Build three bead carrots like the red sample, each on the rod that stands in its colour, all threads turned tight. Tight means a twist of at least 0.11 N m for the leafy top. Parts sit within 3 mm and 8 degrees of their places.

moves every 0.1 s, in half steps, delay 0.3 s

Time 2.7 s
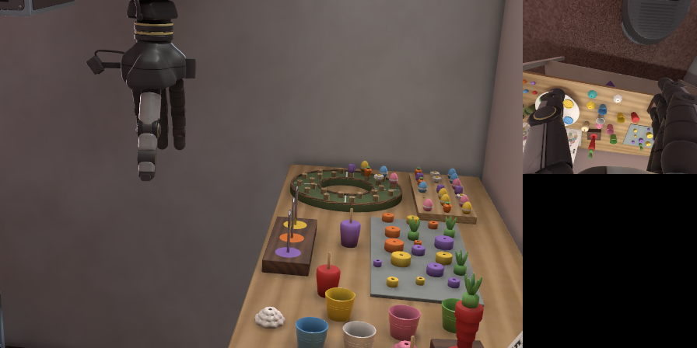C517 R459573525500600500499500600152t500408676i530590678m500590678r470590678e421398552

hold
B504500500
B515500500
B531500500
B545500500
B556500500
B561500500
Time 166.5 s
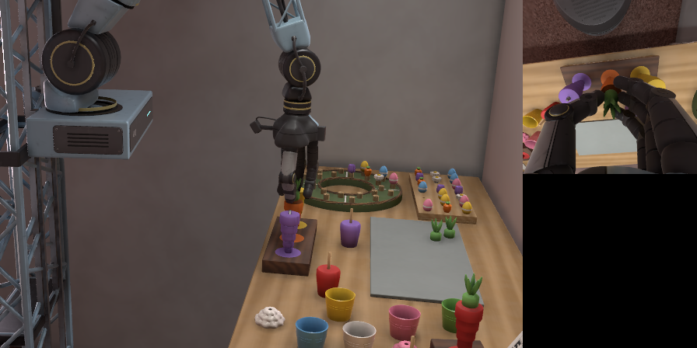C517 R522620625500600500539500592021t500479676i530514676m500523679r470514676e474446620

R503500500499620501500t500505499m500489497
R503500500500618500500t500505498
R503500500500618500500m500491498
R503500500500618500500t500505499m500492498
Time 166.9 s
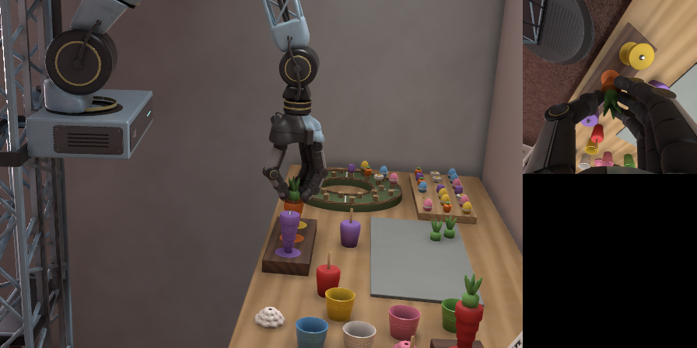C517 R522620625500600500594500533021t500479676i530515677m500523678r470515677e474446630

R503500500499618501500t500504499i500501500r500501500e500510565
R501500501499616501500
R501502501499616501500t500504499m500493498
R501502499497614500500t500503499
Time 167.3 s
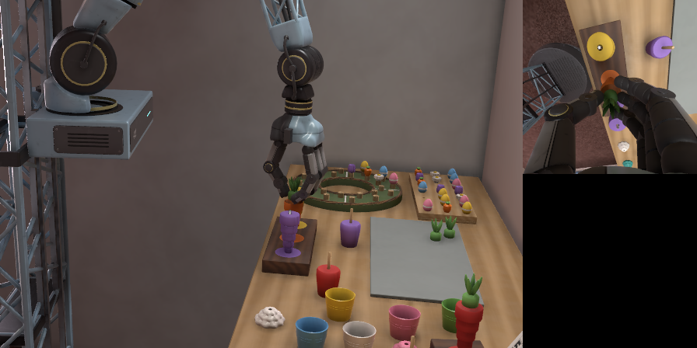C517 R523620626500600501588500452021t500478676i530515677m500522679r470515677e474447639

R501502499497612500500
R501502499500610500500
R501502499500610500500t500504499m500492497
R501502499500610500500e499524564
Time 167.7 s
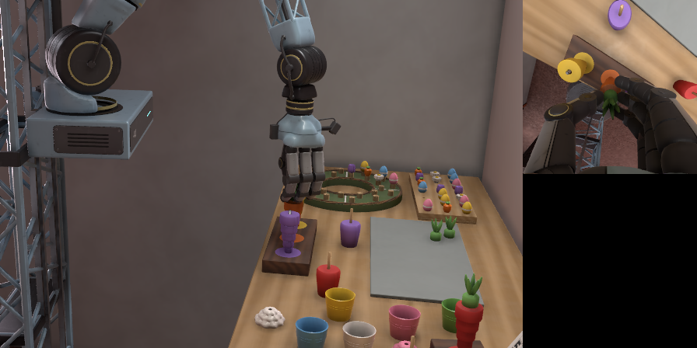C517 R523620626500600500526500403021t500478676i530516677m500522679r470516677e474449652

R501502499499608501500
R501502499499604501500t500505499m500491498
R501502499500602500500
R500502500499602499500t500504499m500492498
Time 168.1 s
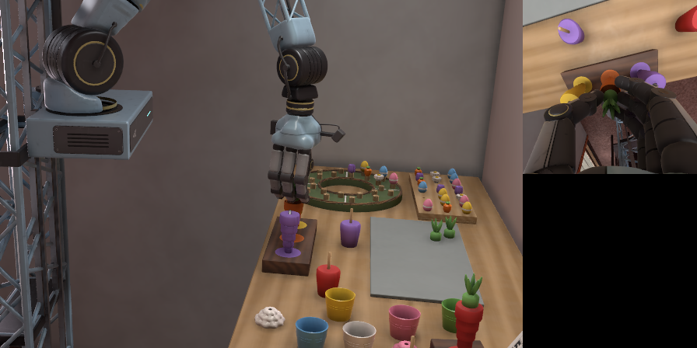C517 R523620625500600501450500413021t500478676i530516677m500523678r470516677e475453663

R499502499499602501500t500503499
R499502499499600501500t500502499m500493498
R501502499500598500500t500501499i500501500r500501500e502536555
R500502500500598500500
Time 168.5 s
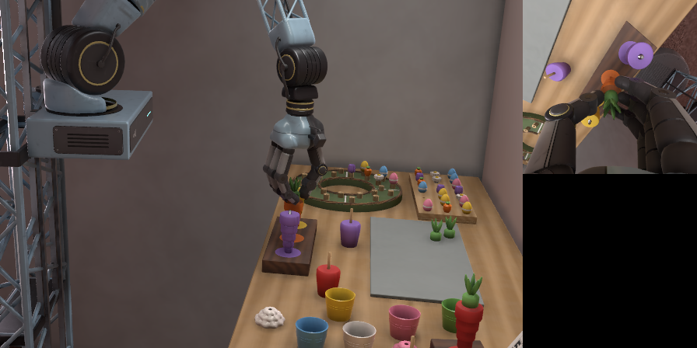C517 R523620625500600500408500460021t500479676i530516677m500523679r470516677e475459675

R500502500500596500500
R499502499500594500500t500504499i500499500m500490497r500499500
R499502499500588500500t500507498i500498500m500489497r500498500
R499502499499558501500t500508497i500497499r500497499e503526530
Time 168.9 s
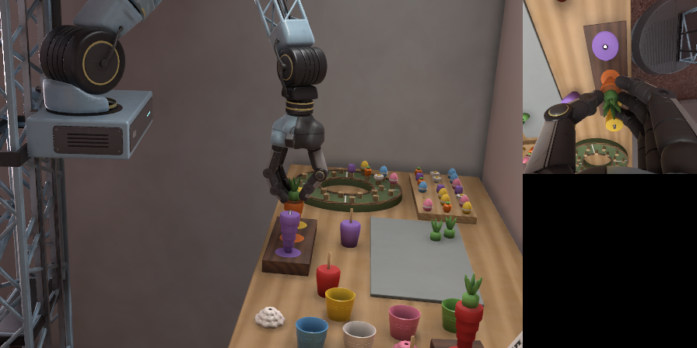C517 R523620625500600500407500537022t500478676i530517677m500523679r470516677e475466686

hold
R501502499500502500500t500505498i500499499m500491497
Rt500504499i500501500r500501500
Rt500503499
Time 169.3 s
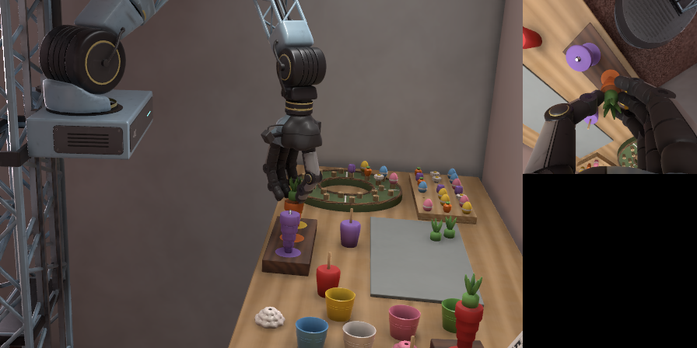C517 R523620624500600500437500577021t500479675i530515677m500523679r470514677e475471693

Rm500493498
R500502500500496500500t500501500i500499500m500498500r500499500
R500500500500490500500t500500499i500499500m500501500r500499500
R500496500500476500500t500499500i500501500r500500499
R500492500500458500500t500499500r500501500
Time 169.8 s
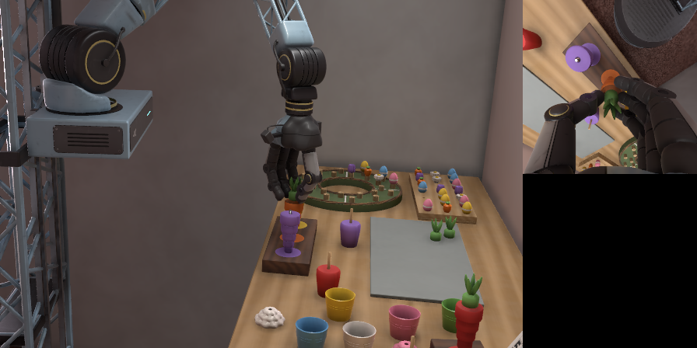C517 R523620624500600500437500578021t500479675i530515676m500523679r470515677e475472693

R499486501500438500500t500499500i500502500m500501500r500502500
R499482501500422500500t500497500i500503500m500502500r500504501e484466468
R499486501500410500500t500493500i500509500m500506499r500510501
R499492501500406500500t500490500i500513501m500508499r500514501
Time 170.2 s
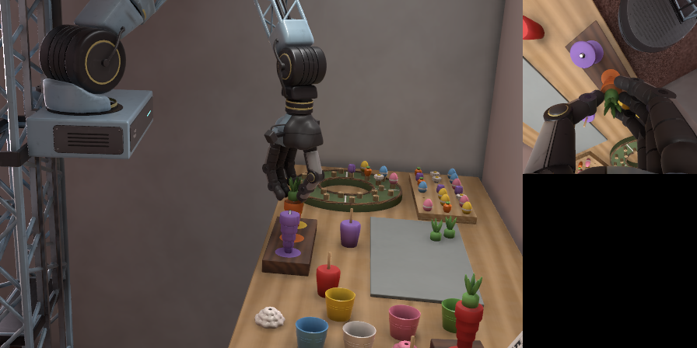C517 R523620624500600500426500567024t500478675i530516676m500526679r470514676e474469691

R500496500500402500500t500491500i500512501m500506499r500512501
R500498500500402500500i500508501m500502500r500508501
R500498500500400500500m500499500
R500498500500398500500
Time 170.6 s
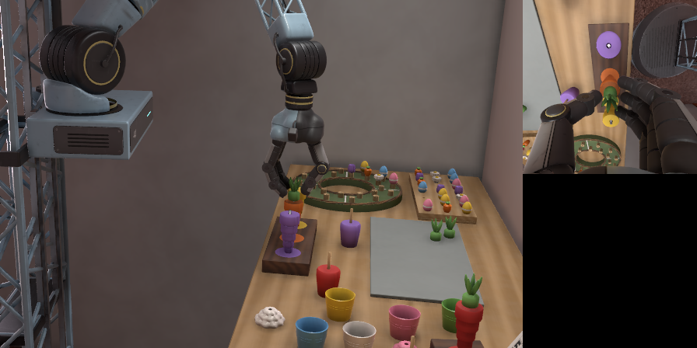C517 R523617625500600500401500513034t500473675i530523677m500530678r470523677e472462683

R500500500500396500500r500501500e501474448
R500500500501396501500r500501500
R500500500501394501500
R501498499501392499500
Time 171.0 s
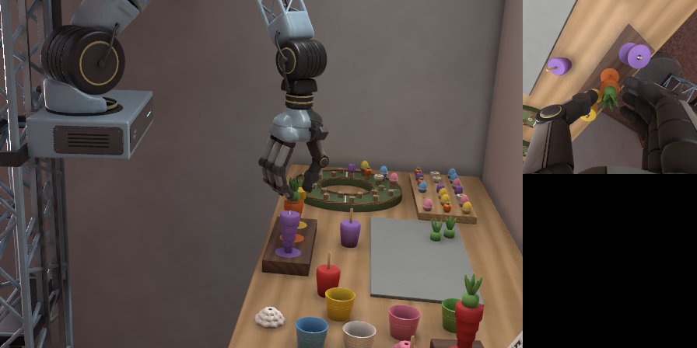C517 R523617625500600500416500445042t500467676i530531678m500532678r470530678e471455672

R500498500501392499500
R500498500501390499500
R499500501500388500500
R500500500500388500500
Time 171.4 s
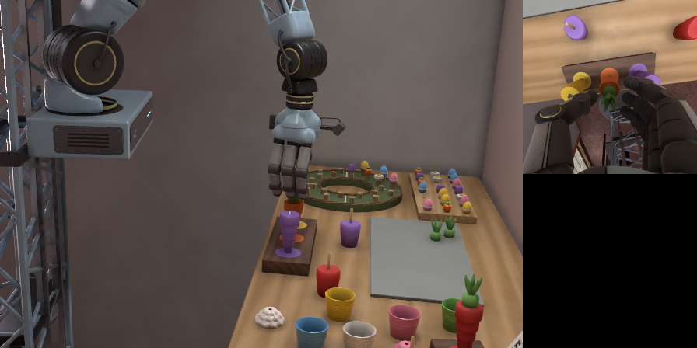C517 R523617625500600500476500403042t500467675i530531678m500532678r470531678e472450660

R500500500500388500500e501490453
R500500500501386501500
R500500500501386501500
R500500500501386499500
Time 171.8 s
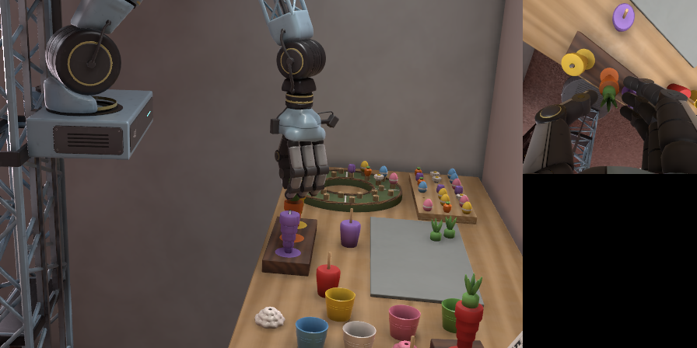C517 R523617625500600500552500415042t500467675i530531678m500532678r470531678e471447649

R500498500501388499500
R499498501500388500500
R499500501500388500500
R500500500501386501500
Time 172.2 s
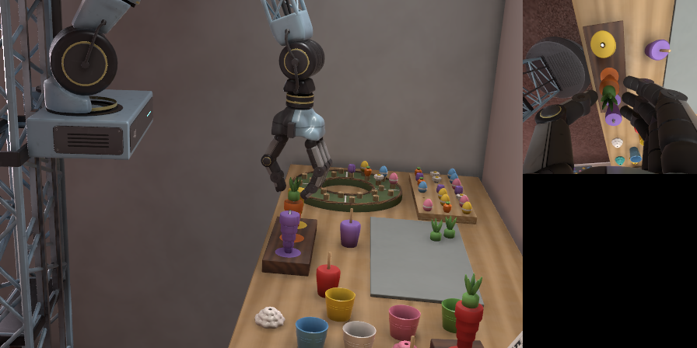C517 R523617625500600500598500479042t500467675i530531678m500532678r470531678e471445639

R500500497501386501500
R499500499500388500500e500500459
R497500500501388499500
R500498500501386499500
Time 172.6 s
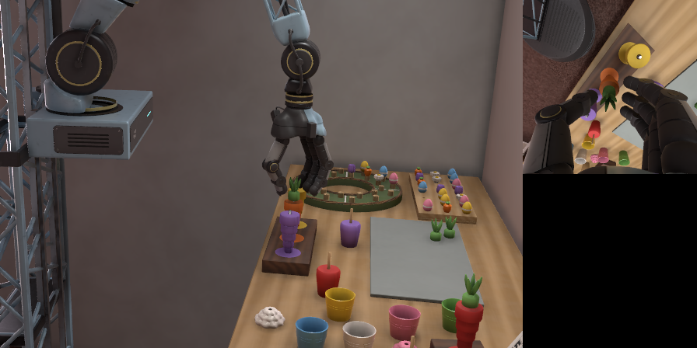C517 R523617625500600500583500556042t500467675i530531678m500532678r470531678e471444629

R500500497500386500500
R500500500500388500500
R499500501500388500500e502504458
R499500499500388500500
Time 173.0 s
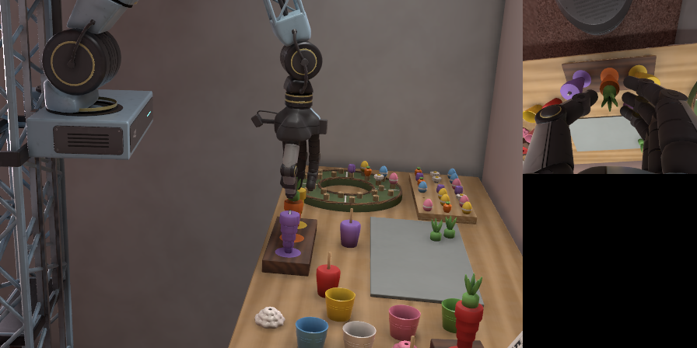C517 R522617625500600500527500596042t500467675i530531678m500532678r470531678e471444619

R501500499500386500500
R503500500501386501500
R501500499501388501500
R499500499501388499500
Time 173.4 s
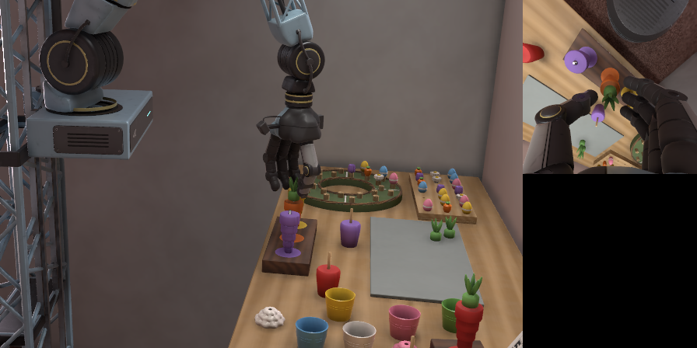C517 R522617625500600500441500581042t500467675i530531678m500532678r470531678e471445611

R500500500501388499500e498512450
R500500500501386499500
R501500501500394500500
R500500500500432500500
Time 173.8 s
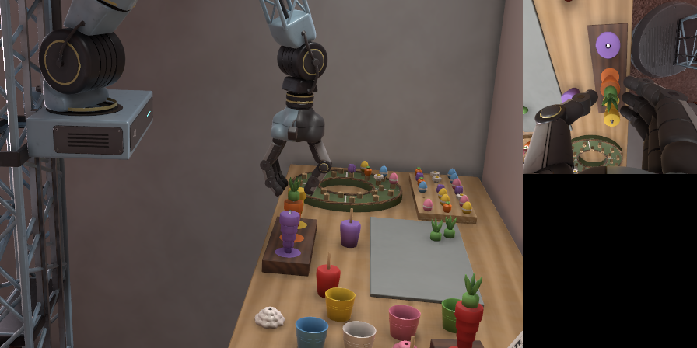C517 R523617625499600500403499524042t500467675i530531678m500532678r470531678e472447599

R500500500500472500500
hold
hold
R499512499t500501500i500499500m500498500r500498500
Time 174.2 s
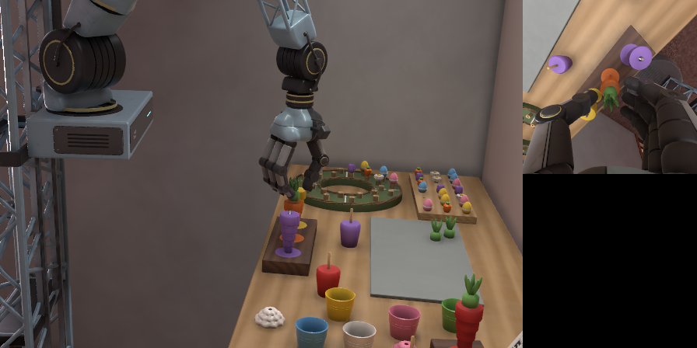C517 R523617625500600500415500447042t500467675i530531678m500532678r470531678e472450590

R497522500t500504500i500496500m500495500r500495500e517514492
R499522501500504500500t500508500i500492500m500492500r500492500e518516487
R500512500t500511500i500490500m500489500r500490500e510512488
R499506499500504500500t500501500i500500501m500499500r500499500
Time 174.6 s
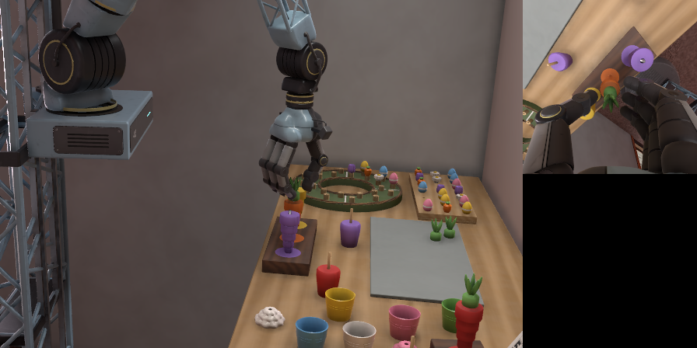C517 R523618625500600500416500446041t500467675i530531678m500531678r470531678e472450590

R500502500t500505499i500498500m500497499r500497499
Rt500499500i500498500m500498500r500498500
Ri500495500m500495500r500495500
Ri500499500m500501500r500501500
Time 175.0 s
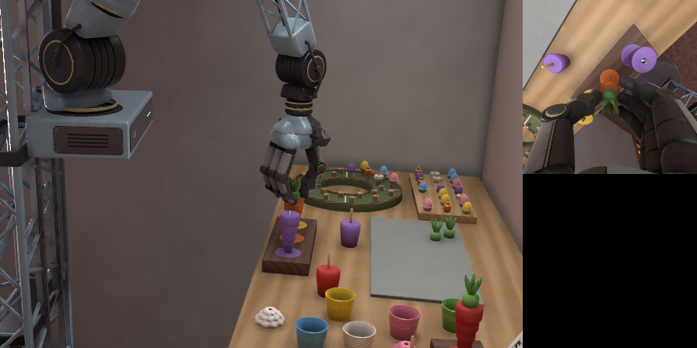C517 R522621625500600500415500447025t500475676i530523678m500523678r470523678e475453587

Rt500504499i500499499m500499499r500500499
R500500500500508500500t500509498i500498499m500497499r500498499
R500500500500520500500t500511496i500496498m500495498r500496498e500500497
R500500500500554500500t500509497m500495498r500496499
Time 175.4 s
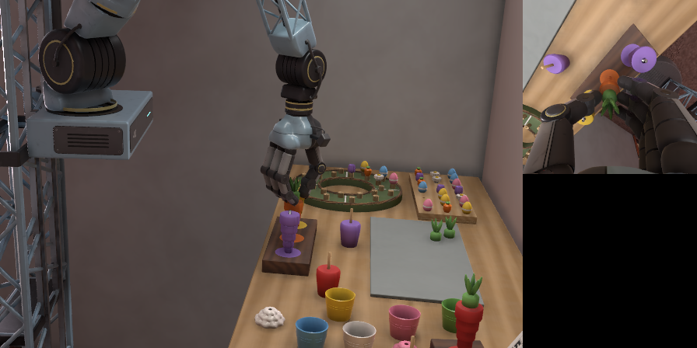C517 R523621625500600500415500448025t500474675i530521678m500523678r470521678e475453587

R499500499500586500500t500509497i500496499m500493498r500497499
R497498500500608500500i500498500r500498500
R497498500500612500500m500492498
R499500499500614500500i500499500r500499500
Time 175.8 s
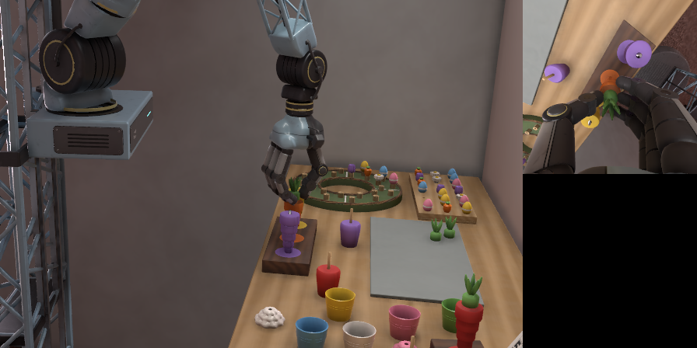C517 R523621625500600500407500463021t500478675i530518676m500522678r470518676e475453588

R499500501500614500500m500491498
R499498501499614501500r500499500
R500498503499612501500
R500500503499612501500
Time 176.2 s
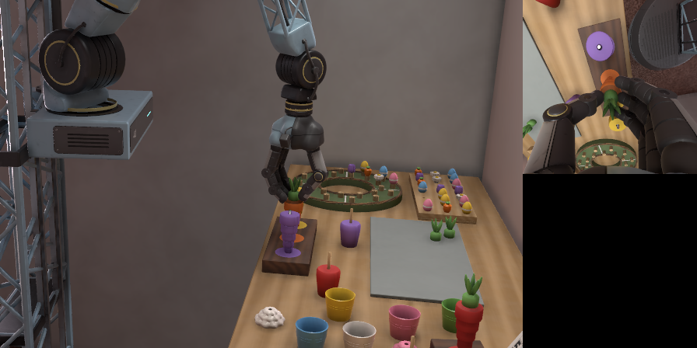C517 R523621625500600500412500548021t500478675i530516676m500523678r470516676e475449599

R501500501500614500500
R501500501500614500500
R501500501499612499500m500491497
R501500501497612500500
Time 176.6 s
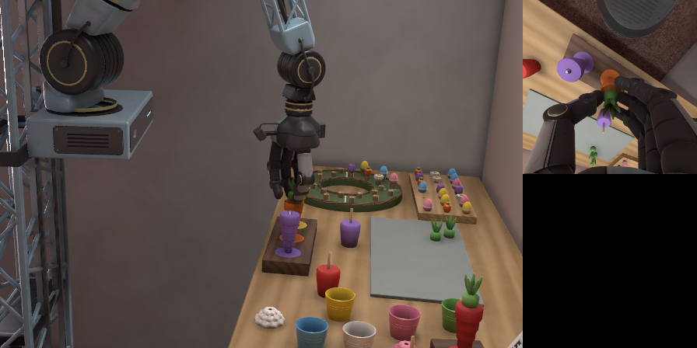C517 R522621625499600500464500593021t500478675i530516676m500523678r470516676e475447609

R501498501499614501500
R503500500500614500500e500500554
R503500500500612500500
R501500501499612501500
